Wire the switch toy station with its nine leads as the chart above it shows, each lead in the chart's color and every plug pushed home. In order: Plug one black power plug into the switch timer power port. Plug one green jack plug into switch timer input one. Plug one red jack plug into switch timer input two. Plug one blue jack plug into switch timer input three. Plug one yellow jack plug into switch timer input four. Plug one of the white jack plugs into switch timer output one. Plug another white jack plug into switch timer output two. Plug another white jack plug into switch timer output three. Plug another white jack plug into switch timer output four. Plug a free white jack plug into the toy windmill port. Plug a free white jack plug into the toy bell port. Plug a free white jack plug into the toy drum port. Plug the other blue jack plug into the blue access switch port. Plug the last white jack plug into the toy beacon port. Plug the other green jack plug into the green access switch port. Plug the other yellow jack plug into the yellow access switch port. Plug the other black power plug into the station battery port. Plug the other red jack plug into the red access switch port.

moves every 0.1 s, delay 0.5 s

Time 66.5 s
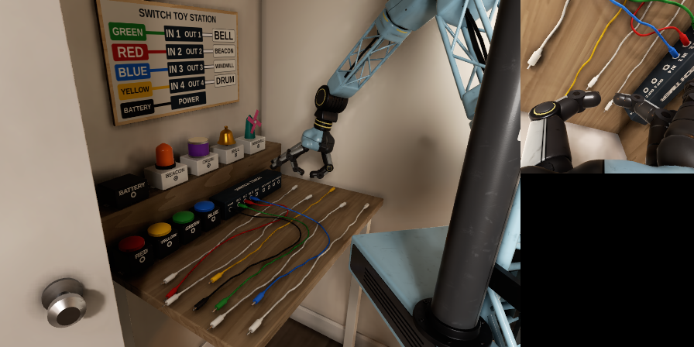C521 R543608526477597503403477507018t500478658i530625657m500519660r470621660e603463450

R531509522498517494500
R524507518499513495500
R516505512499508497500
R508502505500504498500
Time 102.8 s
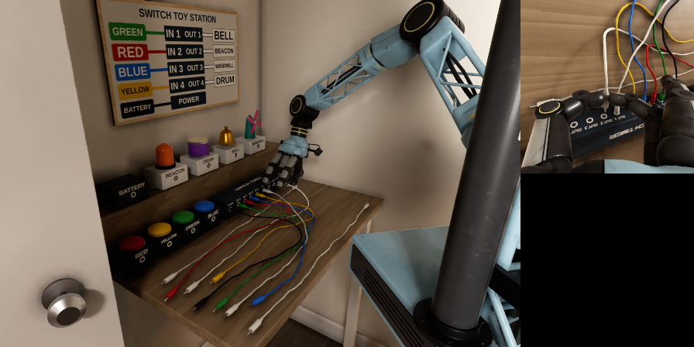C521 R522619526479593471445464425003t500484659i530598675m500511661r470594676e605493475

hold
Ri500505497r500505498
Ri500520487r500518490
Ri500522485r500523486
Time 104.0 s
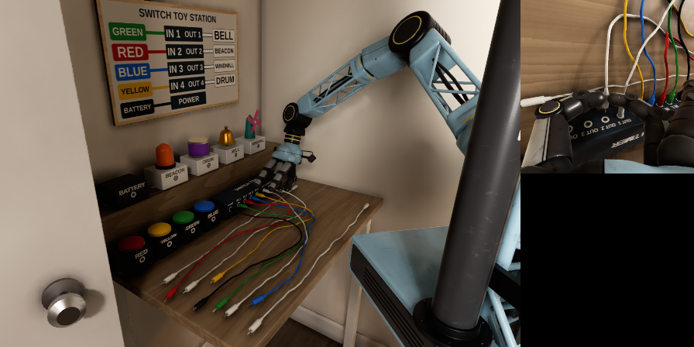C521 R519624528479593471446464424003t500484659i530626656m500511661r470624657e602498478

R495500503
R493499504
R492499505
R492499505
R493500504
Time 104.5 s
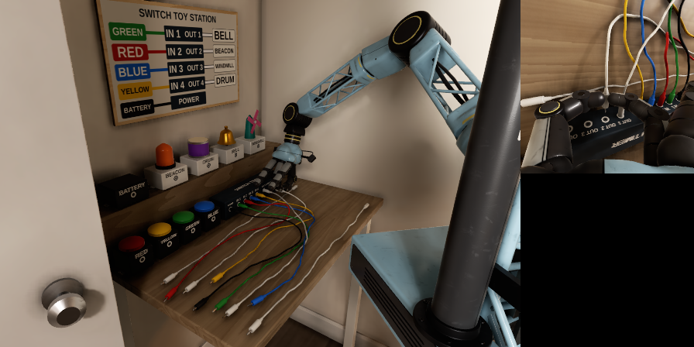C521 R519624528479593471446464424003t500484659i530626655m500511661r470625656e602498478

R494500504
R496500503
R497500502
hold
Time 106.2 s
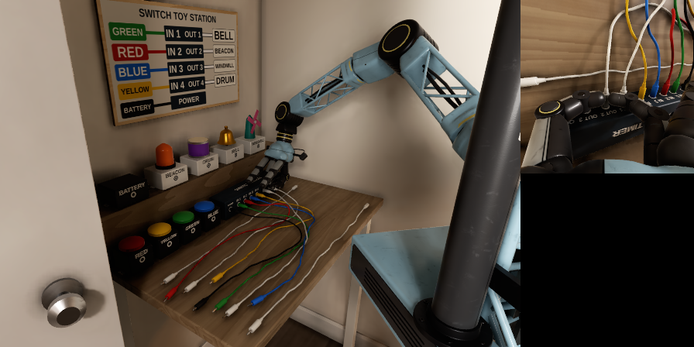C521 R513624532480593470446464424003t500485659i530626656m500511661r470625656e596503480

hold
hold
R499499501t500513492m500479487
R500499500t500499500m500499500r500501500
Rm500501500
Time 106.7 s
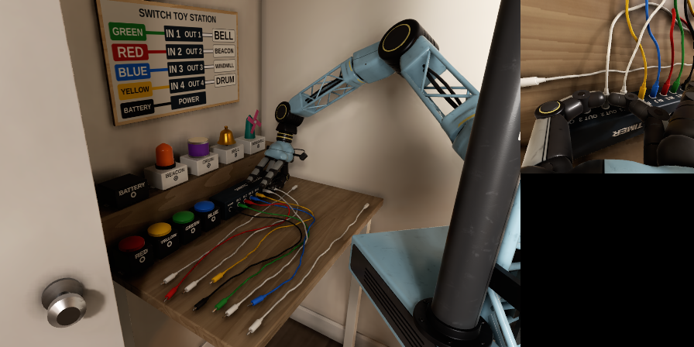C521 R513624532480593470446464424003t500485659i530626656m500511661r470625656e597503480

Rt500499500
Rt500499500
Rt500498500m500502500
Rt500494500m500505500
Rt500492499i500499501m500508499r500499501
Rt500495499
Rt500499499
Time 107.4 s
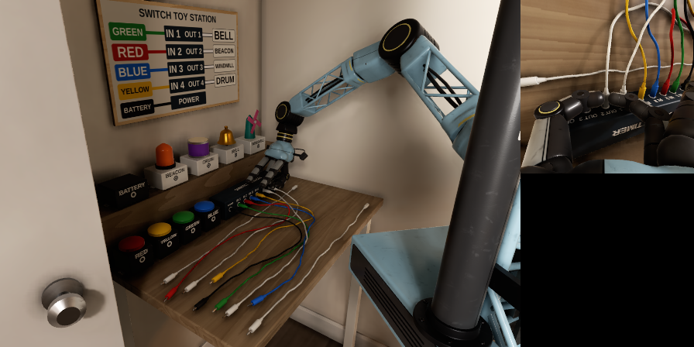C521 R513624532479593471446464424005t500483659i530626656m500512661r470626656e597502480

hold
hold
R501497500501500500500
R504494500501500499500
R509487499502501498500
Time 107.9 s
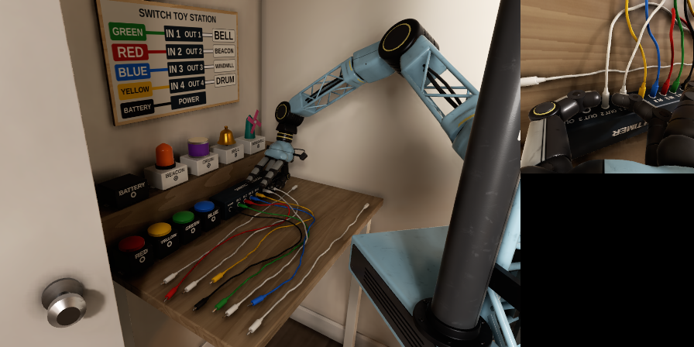C521 R513624532479593471446464424018t500477658i530626656m500518660r470625656e597502479

R514481496503504498500
R521474489504510498500
R527472483503515497500
R532477483503518497500
R534484486502519497500
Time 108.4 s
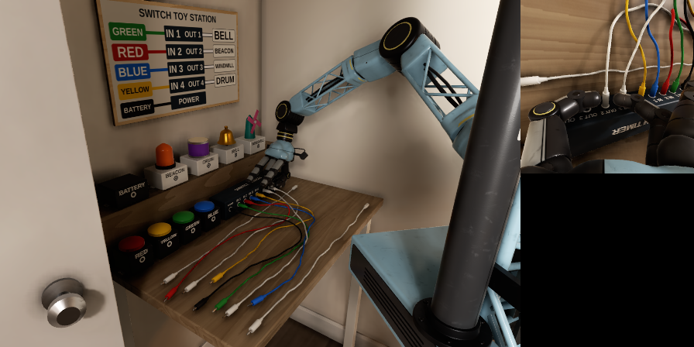C521 R514622532480594472445465424019t500478658i530625656m500520660r470625657e598499478

R535491489502519497500
R535495491502519497500
R535497492501519497500
R536498493501520496500
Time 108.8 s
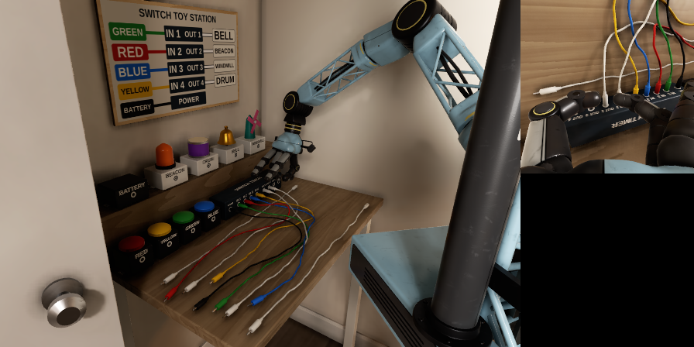C521 R521613528480596478435470430019t500478658i530625656m500520660r470625657e602487471

R536499494501520496500
R535499493501519496500
R535499493501519496500
R536500493500519496500
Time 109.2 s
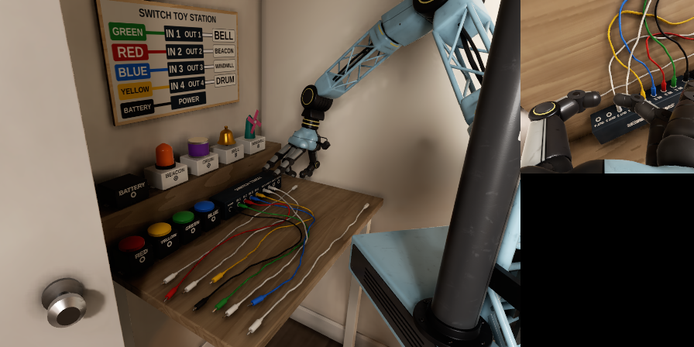C521 R537609523479597489415476452019t500478658i530625656m500520660r470625657e609471457

R536501493500519496500
R537502494500519496500
R537503493500519496500
R537505493500519496500
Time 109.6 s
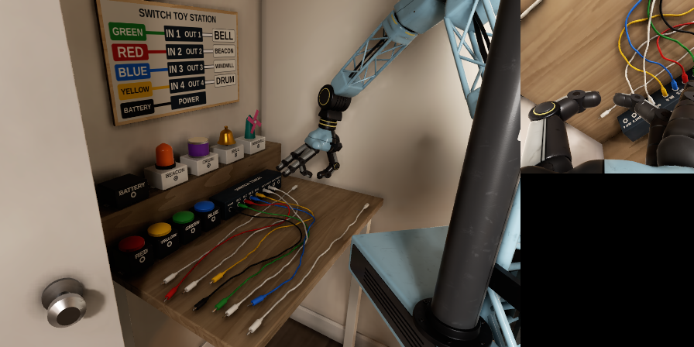C521 R552609521482598496404482478019t500478658i530625656m500520660r470625657e610463449

R539508493499520496500
R540512492499519496500
R541518492499518497500
R539520493499516497500
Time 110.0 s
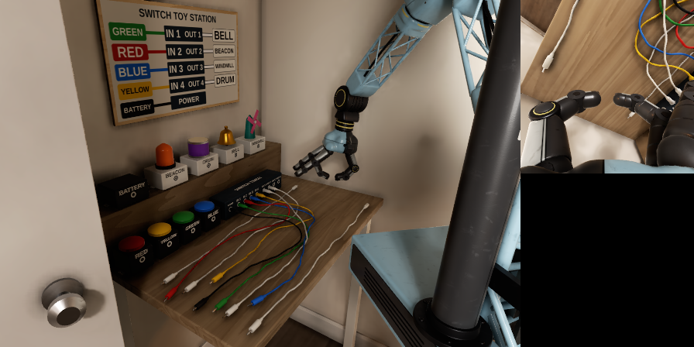C521 R567609518487599500401487505019t500478658i530625656m500520660r470625657e611458443

R530517495499512497500
R519511497499507498500
R508505498500503499500
hold
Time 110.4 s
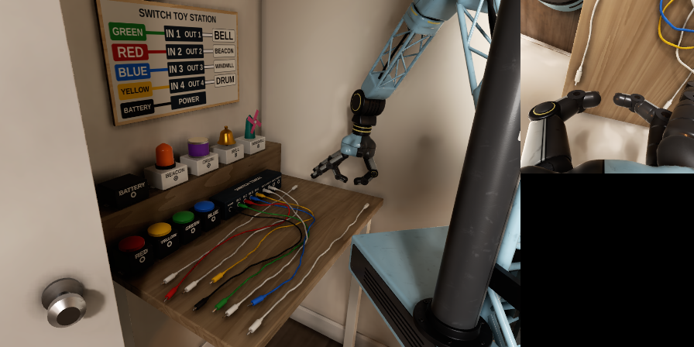C521 R583613515492600502406492532019t500478658i530625656m500520660r470625657e611457441

hold
hold
R499503499500502500500
R498506497500504500500
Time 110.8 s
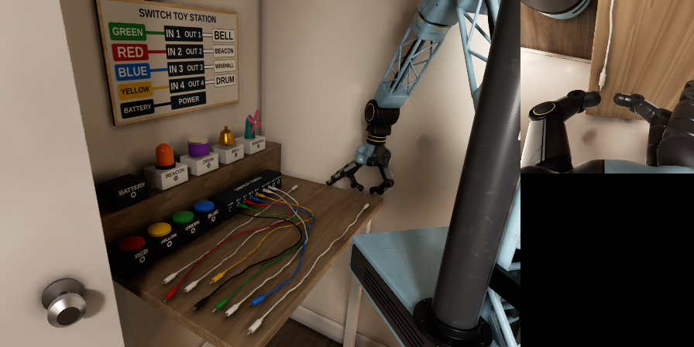C521 R594619513495600502412494546019t500478658i530625656m500520660r470625657e612458443

R496512493500507500500
R496516490500509500500
R496519490500509500500
R496519493500507500500
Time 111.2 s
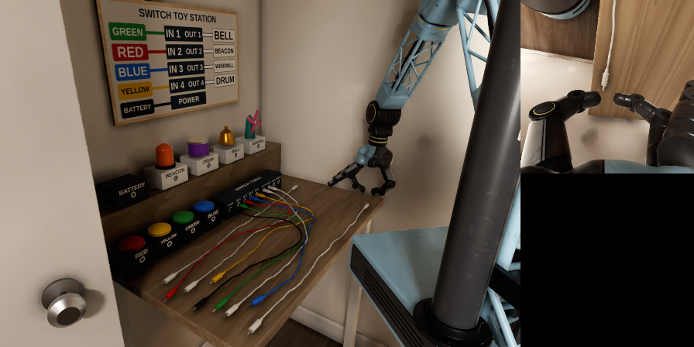C521 R594619513495600502412494546019t500478658i530625656m500520660r470625657e612458443

R498517496500504500500
R500514498
R500509500
R500506500
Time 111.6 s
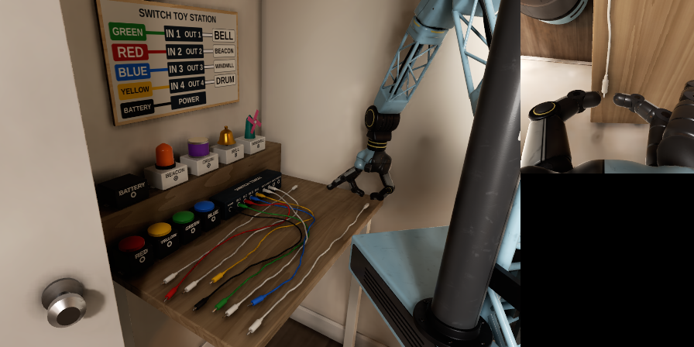C521 R592625510495600503417494556019t500478658i530625656m500520660r470625657e609460445

hold
hold
Rt500500501
hold
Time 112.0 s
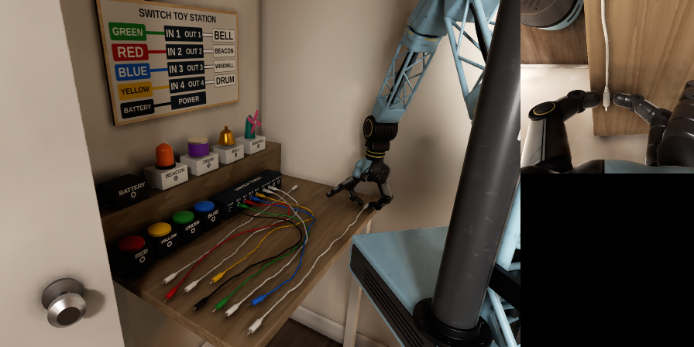C521 R592631508495600503420495560019t500478658i530625656m500520660r470625657e608463449

R500501500500500500500t500502501m500498500
R500499500t500505501m500495500
R499497500
R499497500t500504500m500495500
R500498500t500504500m500495500
Rm500495500
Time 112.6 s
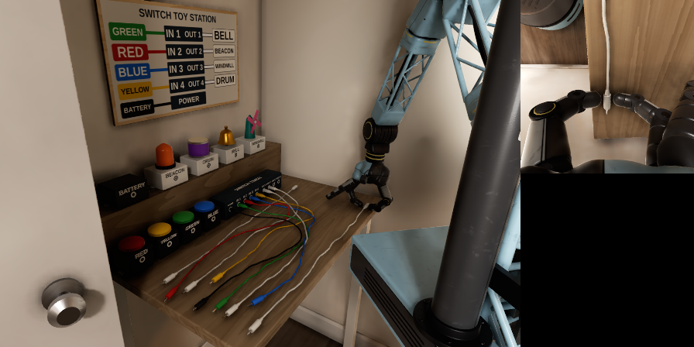C521 R592632508496600503420495560018t500478657i530625656m500520660r470625657e607463449

Rt500504500m500495500
Rt500502498i500499501m500495497r500499501
Ri500498502r500497503
Rt500504497i500497503m500493496r500495504
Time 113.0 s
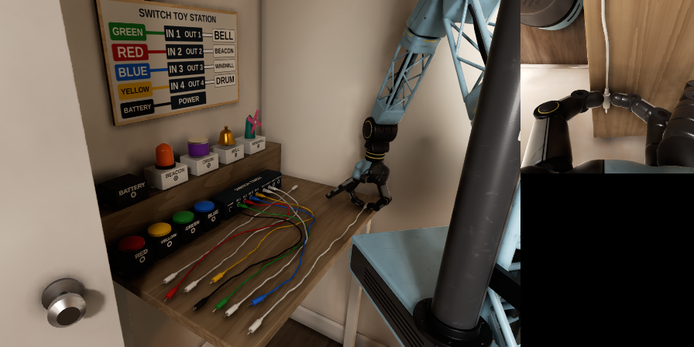C521 R592631508496600503420495560008t500483658i530625656m500514660r470625657e607462449

Ri500496503r500496503
R500499500t500505497i500497503m500492496r500497502
R500497500t500506497i500497502m500491496r500496503
R500494500i500496503m500491495
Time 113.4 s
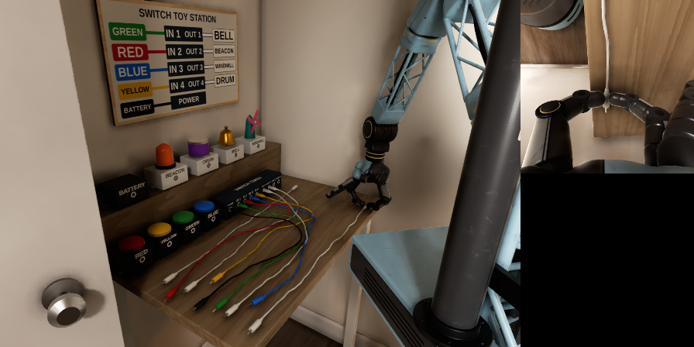C521 R592631508496600503420495560004t500484658i530625657m500512660r470624658e607462448

R500490500500499500500
R500483500501495501500t500507496i500496503m500489494r500497502
R500474500501489502500
R500469500501484503500t500508496i500497502m500488493r500498502
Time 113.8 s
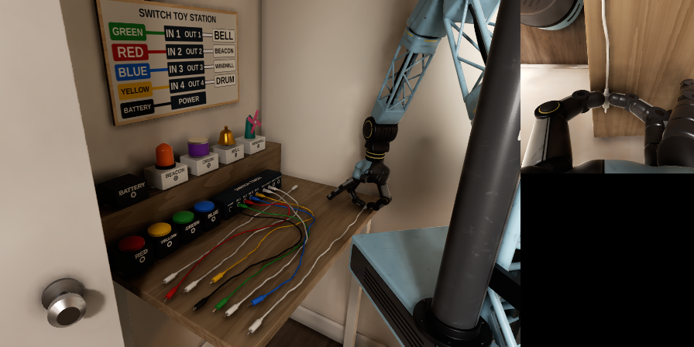C521 R592631508496600503420495560004t500484658i530621660m500512660r470619661e607462448

R498471501501481503500
R496476501502481503500t500509495i500498502m500486492r500498502
R494479501501481504500e515493488
R493481501501481504500t500510494i500498502m500485491r500499500e515496492
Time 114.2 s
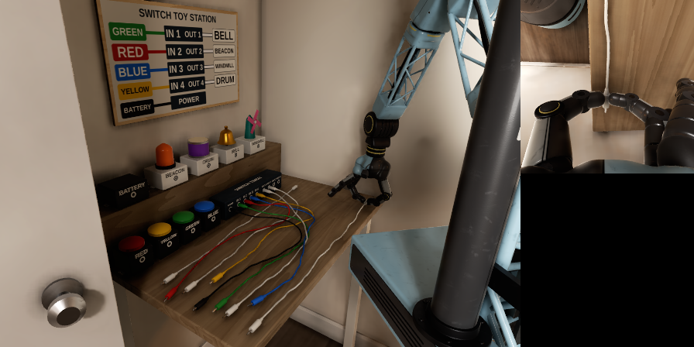C521 R592624508494600504416493554004t500484658i530616664m500511660r470615665e610458443

R490484504500481504500i500499500m500484490e516499495
R487487505500481504500i500500499m500483490r500499500e515503500
R482491506500481504500t500511493i500500499m500482489r500498501
R477494509500481504500i500498501r500498502
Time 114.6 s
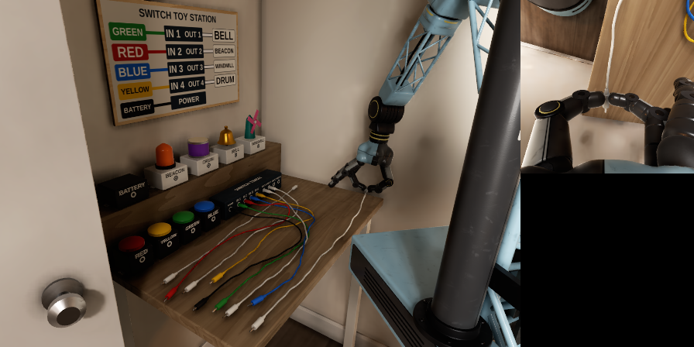C521 R590614509490599504406489532004t500484658i530614666m500511660r470614666e616455438

R473497510499481504500
R469500512499481504500t500512493i500497502m500481488r500498502
R466502512499481504500t500513492m500480487
R464504513499481504500
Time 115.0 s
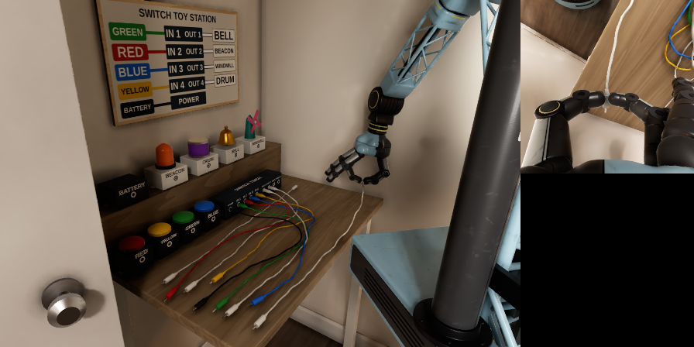C521 R585608510483599500401483502003t500484658i530612666m500511660r470612667e623454436

R462506515499481504500i500498502m500479486
R460507515499481504500t500514491i500498502m500478485
R458507515498481504500
R458507516498481504500t500515490i500498501m500477484
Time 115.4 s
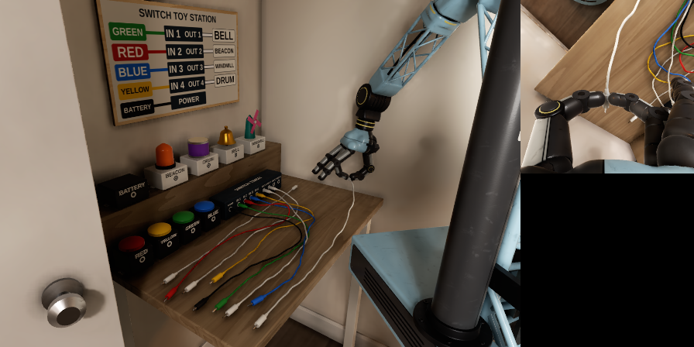C521 R572607515479598494406478475003t500485658i530610668m500511660r470610669e624460443

R459508516498481503500
R458508516498481503500t500516490i500498501m500475483r500499500
R457509516498481503500
R459512516498483503500t500516489i500498501m500474482r500498501
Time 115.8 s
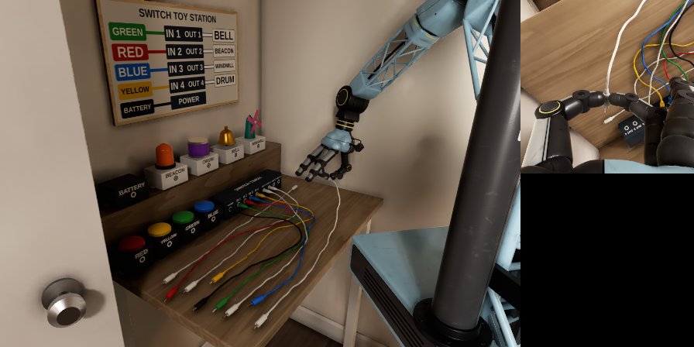C521 R556610521476596485417472451003t500485658i530608670m500511660r470609669e622470456

R463517516498486502500t500517489m500473481r500496502
R471520514499491501500
R480522511t500518488i500498501m500472480r500496502
R488518508
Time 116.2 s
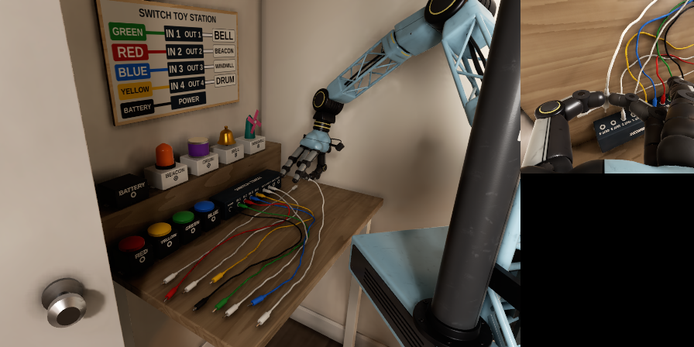C521 R539613527478594476435467432003t500485658i530606671m500511660r470608669e616484469

R493513505t500519487i500498501m500471478r500498501
R496507503
R498503501t500519486i500498501m500470477r500498501
hold
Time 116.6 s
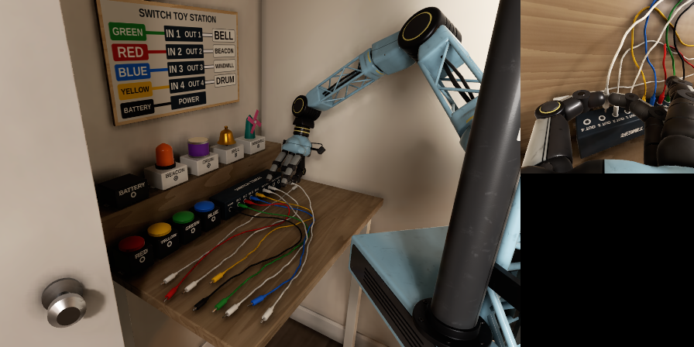C521 R527621533480593470446464424003t500485659i530604671m500511661r470604671e606498478

Rt500520486i500498501m500469476r500498501
hold
Rt500520485i500515491m500468475r500514491
Ri500521486r500521486
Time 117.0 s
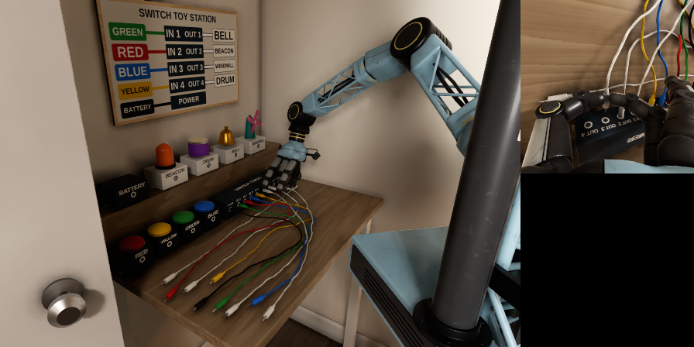C521 R524624534480593470446464424003t500485659i530602672m500511661r470603672e604502479

Ri500520486r500519487
Ri500513489r500513490
Rr500507494
hold
hold
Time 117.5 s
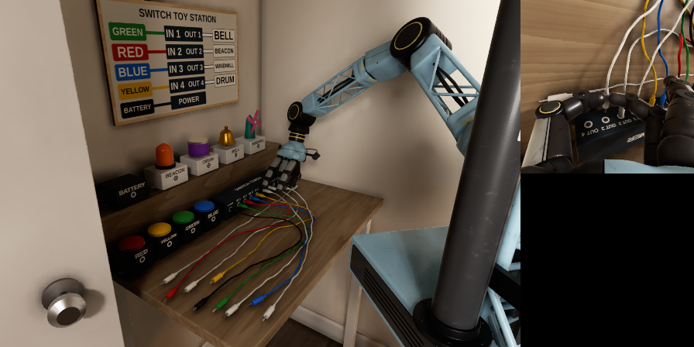C521 R524624535480593471446464424003t500485659i530604672m500511661r470604671e605501479

hold
hold
hold
R499500501
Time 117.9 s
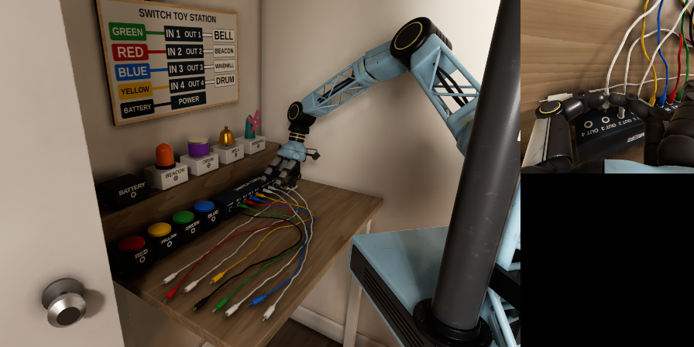C521 R524624535480593471446464424003t500485659i530625656m500511661r470625656e605501479

R497500502
R495499503
R493499505
R492499505
R493500505
R494500505
R495500504
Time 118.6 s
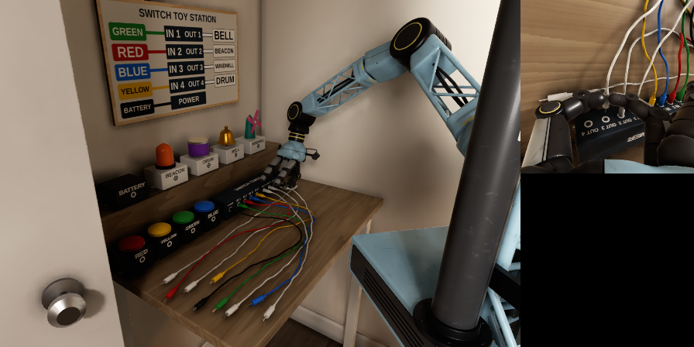C521 R524624535480593471446464424003t500485659i530626655m500511661r470626655e604502480

R495500503
hold
hold
hold
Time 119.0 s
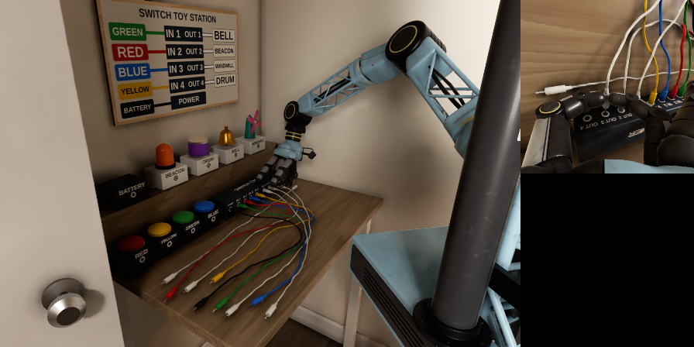C521 R521624537480593471446464424003t500485659i530626655m500511661r470626655e601504481

R499500501
hold
hold
R497499502
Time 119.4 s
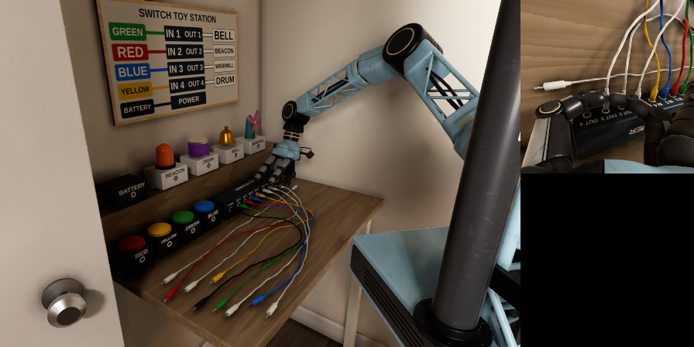C521 R520624538480593471446464424003t500485659i530626655m500511661r470626655e600505481

R495499504
R492499506
R491499506
R493499506
hold
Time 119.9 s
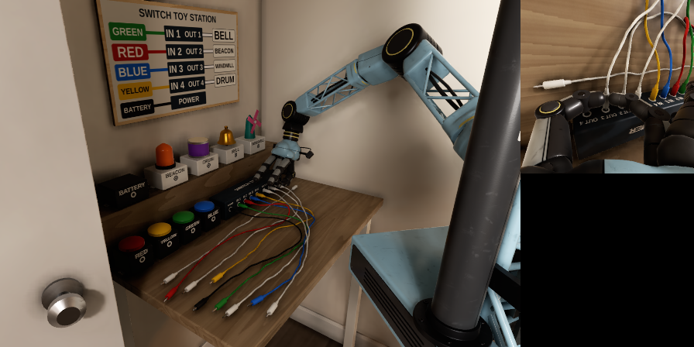C521 R519624538480593471446464424003t500485659i530626655m500511661r470626655e600505481

R497499502
R498499501
R499499501
hold
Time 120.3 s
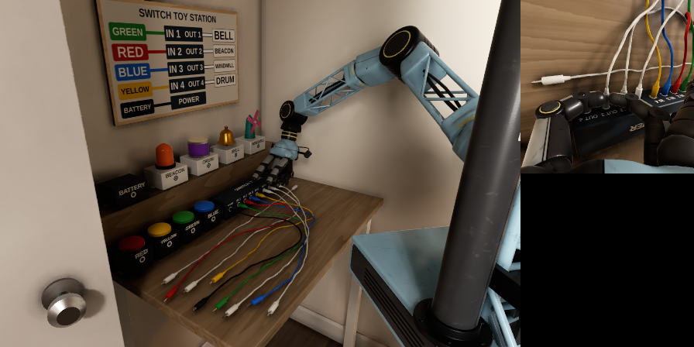C521 R518624539480593470446464424003t500485658i530626655m500511661r470626655e598506482

hold
R499499501t500511493m500482489
Rt500501500m500499500
R500499500t500499500m500501500
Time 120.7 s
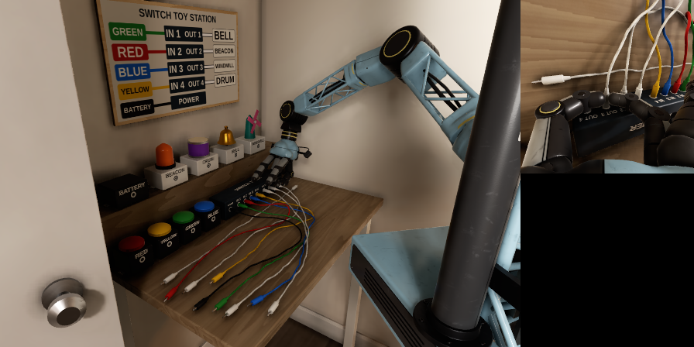C521 R518624539480593471446464424003t500485658i530626655m500511661r470626655e599506481

Rt500499500
Rt500498500m500501500
Rm500502500
Rt500494500m500505500
R500500500t500492499i500499501m500508499r500499501
Rt500495499m500506499
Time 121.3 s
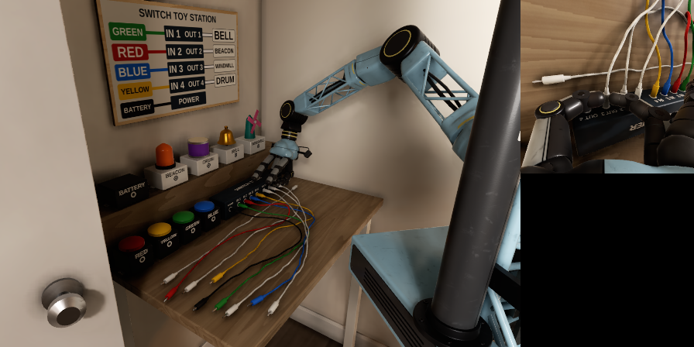C521 R518624539480593471446464424005t500483659i530626655m500512661r470626655e599506481

Rt500498499
Rt500501500i500499501
hold
hold
R501497500
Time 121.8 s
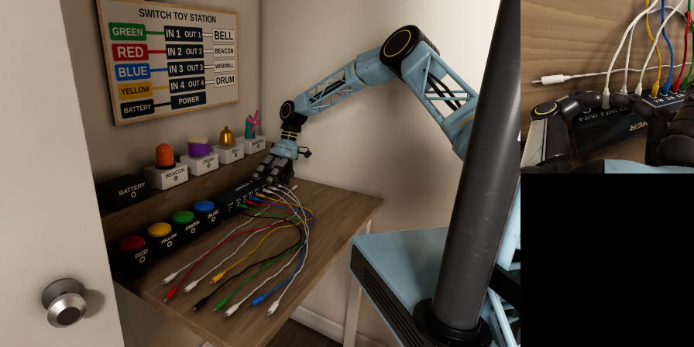C521 R518624539480593471446464424018t500477658i530626656m500519660r470626656e599506481

R504493500501500500500
R509486499502501499500
R514480496503504498500
R520476490504510497500
R524475485504515496500
R523479486504518496500
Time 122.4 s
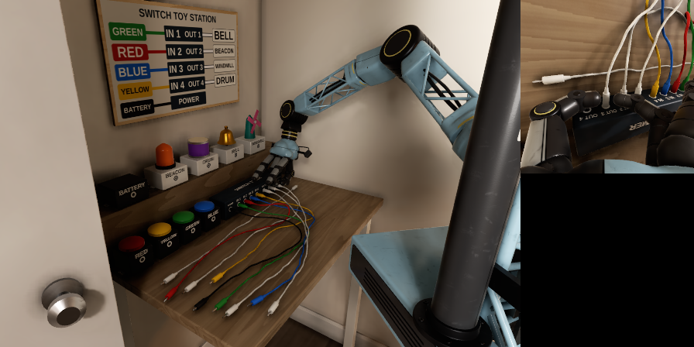C521 R518623539480593471446464424018t500478658i530625657m500520660r470625656e599506481

R519486491504518495500
R515492495504518495500
R514494497504518494500
R513495498503519493500
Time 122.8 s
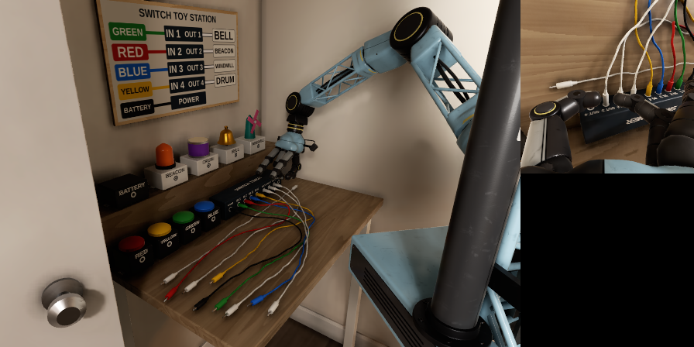C521 R524615537480595477438470428018t500478658i530625657m500520660r470625656e603496476

R512496499503519493500
R512497500503518493500
R512498500503518493500
R510498500502518492500
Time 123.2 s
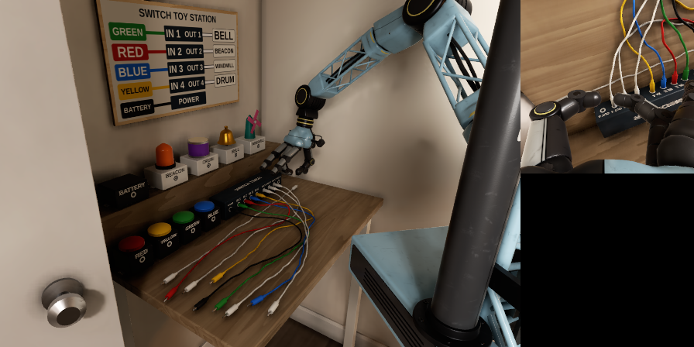C521 R533610533483598490417480448018t500478658i530625657m500520660r470625656e604478464

R510499500502518492500
R510499501501518492500
R511499501501518492500
R511500502500518492500
